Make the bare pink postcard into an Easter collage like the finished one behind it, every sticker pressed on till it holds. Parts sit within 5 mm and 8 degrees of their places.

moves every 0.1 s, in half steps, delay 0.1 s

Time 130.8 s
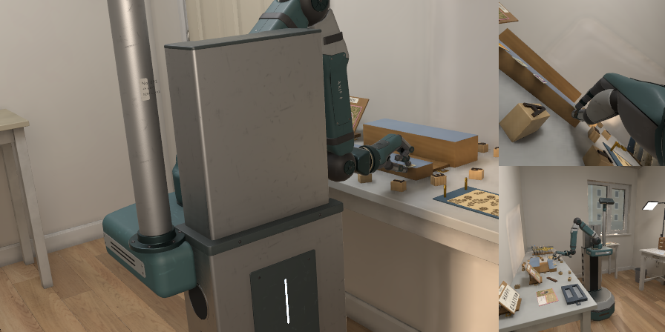C517 R586614606560568542556427539000t515538625i516555626m506543574e526512560

Rt500504498m500500497
Rt500506498i501494498
Rm500500497
Rm500500497
hold
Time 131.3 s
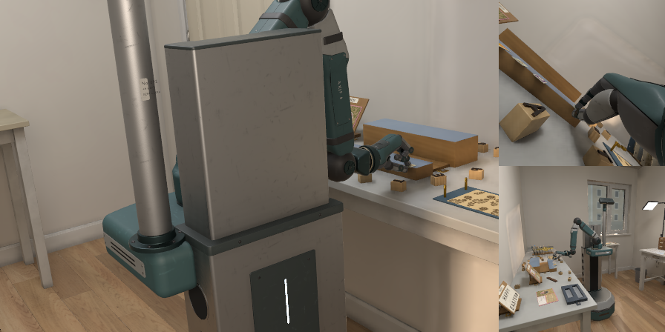C517 R585614606560568542556427539000t515539624i516554625m506544571e526512560

hold
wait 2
R500498500
R500496500
R500494500
R501494502
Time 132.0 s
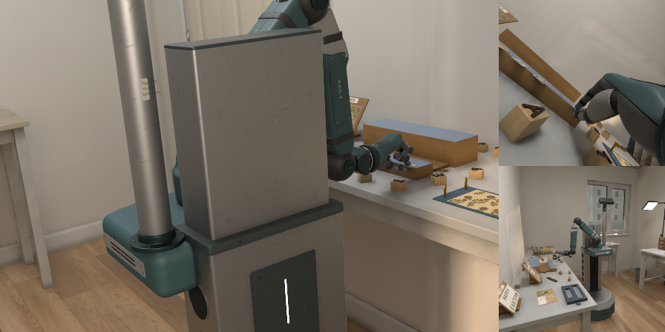C517 R585614606560568542556427539000t515539624i517554625m507544569e526512560

R501494502
R501494502
R500496500
hold
hold
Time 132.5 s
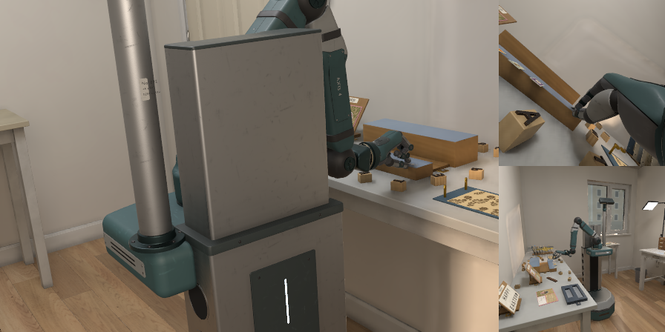C517 R586612606560568542556427539000t515540624i517553625m507544569e525511559

Rt501503499i500497499
Rt500501500i500499500
Rt500499500i500501500
Rt500497500i500503500
Rt500497500i500503500
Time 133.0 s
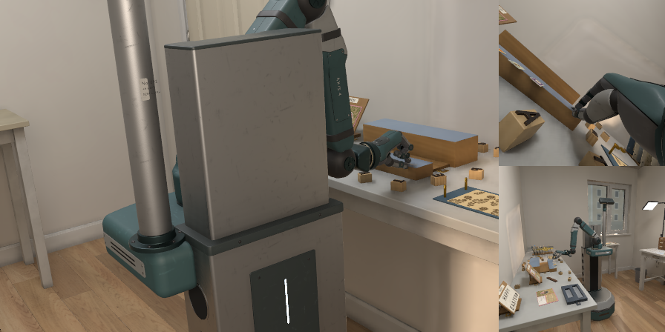C517 R586612606560568542556427539000t515539624i516554626m507544569e525511559

Rt500497500
hold
hold
hold
hold
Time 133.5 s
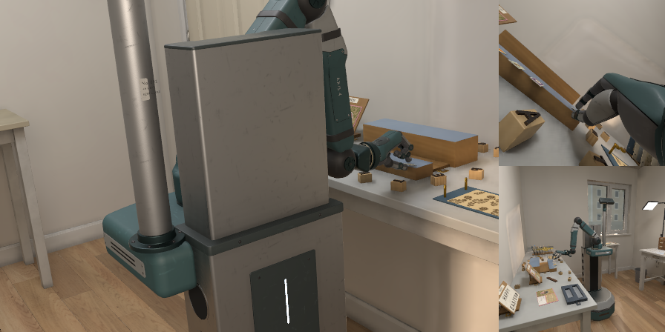C517 R586612606560568542556427539000t515536624i516557626m507544569e525511559

hold
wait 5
Rt501495500i499504500m500500502
Ri499505500m500499503
R501500502t500494500m500499503
Rt500496499m500500502
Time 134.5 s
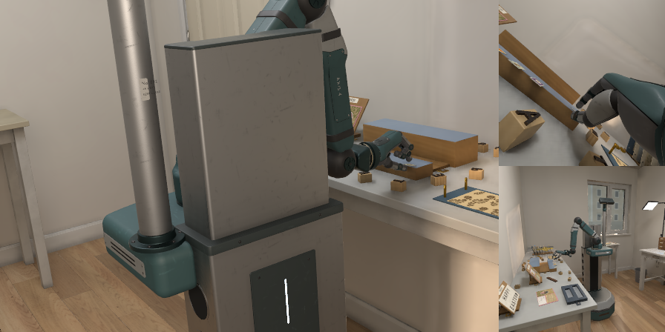C517 R586612606560568542556427539004t515533624i516560626m507543570e525511559

Rm500500502
R500502500t500499500
R502504499t500501500m500501502
R502504499
R500506500
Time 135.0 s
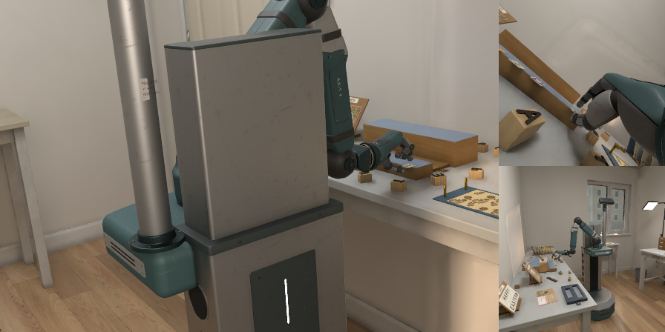C517 R586613606560568542556427539008t515529624i515562626m507543573e525511560

R500506500t500502501
hold
R500500500
Rt500501500
Rt500501500
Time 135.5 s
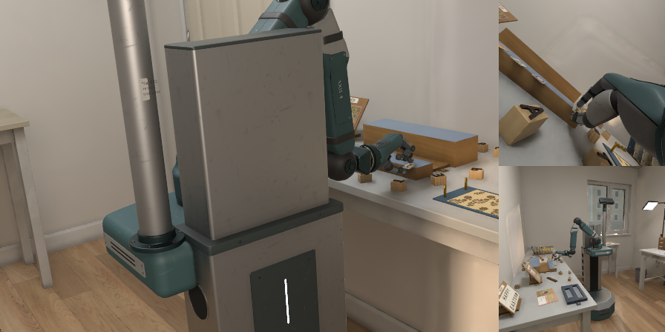C517 R586614606560568542556427539007t515531625i515562626m507544574e526512560

hold
R500500500
hold
Rt499500500
hold
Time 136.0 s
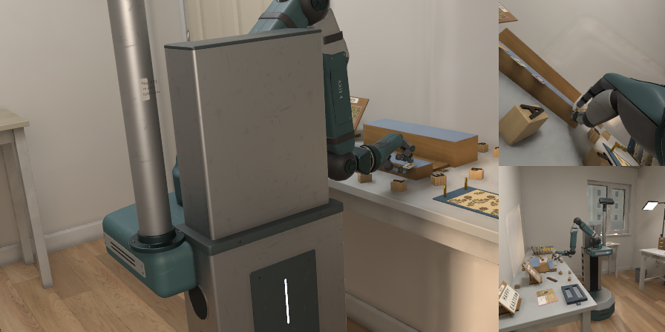C517 R586614606560568542556427539006t516532625i515562626m507544574e526512560

hold
R498498501
R498496501
R498494501
R500490500t500500499
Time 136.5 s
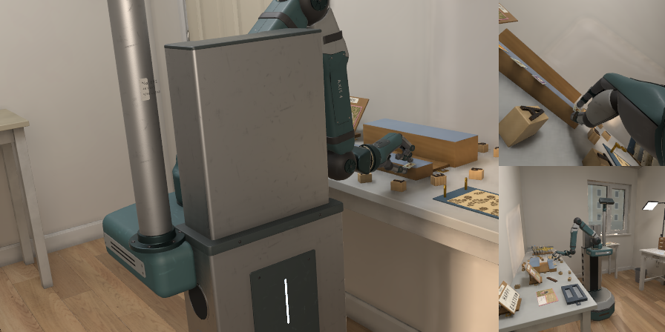C517 R586614606560568542556427539006t515532625i515562626m507544574e526512560

R501488502
R504488502
R505486503t500499500
R505482503
R508472501497500503500
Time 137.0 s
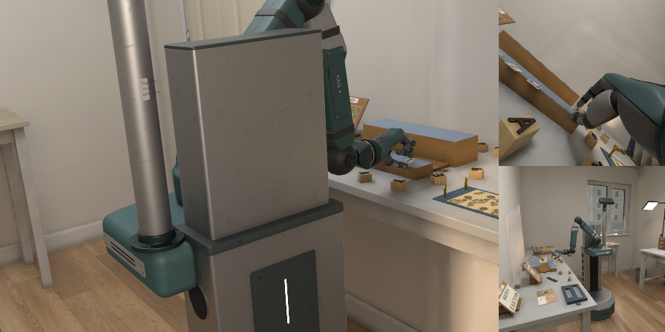C517 R587610607560568542556427539006t515532624i515562626m507544574e524509559

R513462497495502507500t500498501i500495500
R519462495494504508500t501500500i500498499m500500499
R520474493494504508500t500501500i500498499
R513486497495502507500t500503500i500499500m500500498
Rt500502500i500499500
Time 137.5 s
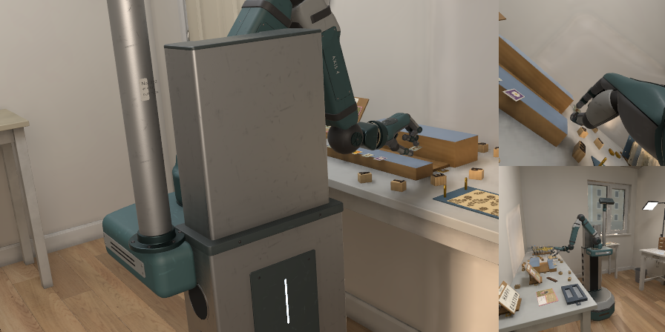C517 R590603606557573538560431541005t515531624i516559625m507544574e517502553

hold
Rt500501500
hold
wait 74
B501500500
B505500500
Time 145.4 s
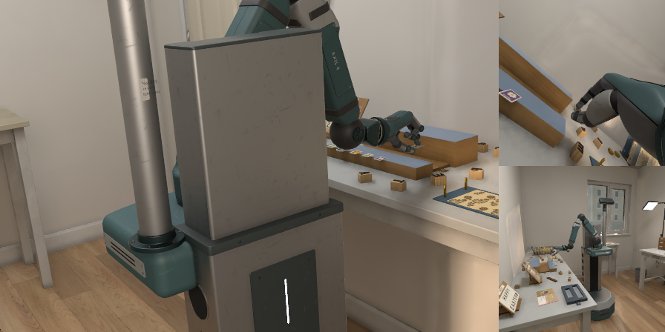C517 R591602606556574537562433541002t515534624i516558625m507544572e516501552

R500500500 B511500500
B518500500
B525500500
B532500500
B538500500
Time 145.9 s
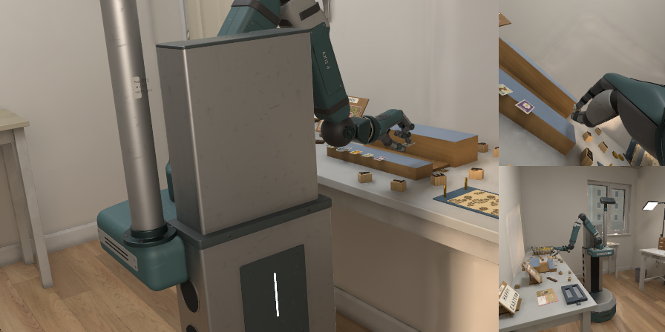C517 R586602613556574537562433541002t515534624i516558625m507544572e512501558

B544500500
B550500500
B554500500
B558500500
B562500499
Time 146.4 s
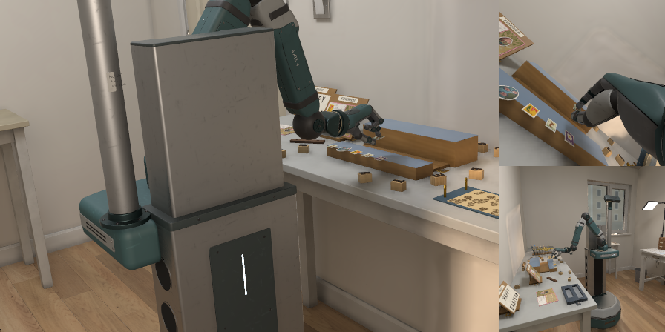C517 R573602633556574537562433541002t515534624i516558625m507544572e498501579

B566500499
B568500500
B570500500
B571500500
B571500500
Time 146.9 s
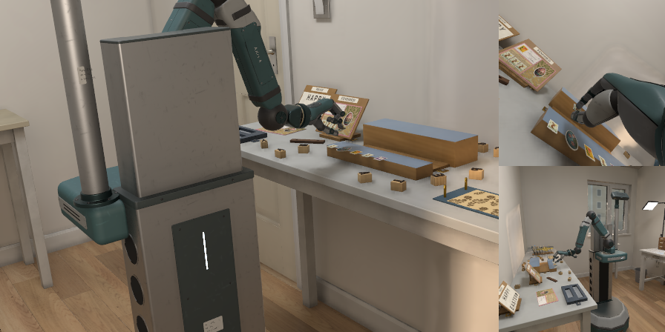C517 R551602666556574537562433541002t515534624i516558625m507544572e478501609

B571500500
B570500500
B569500500
B566500499
B563500499
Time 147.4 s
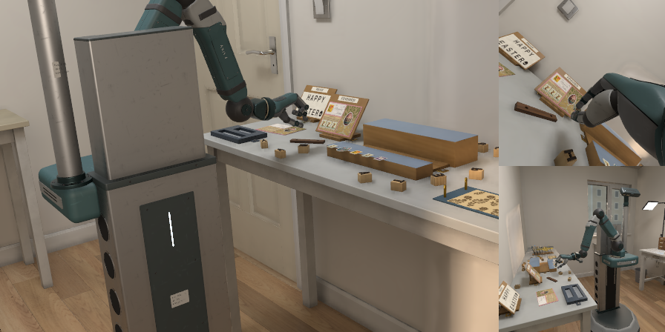C517 R529602699556574537562433541002t515534624i516558625m507544572e456501642

B560500500
B555500500
B550500500
B545500500
B539500500
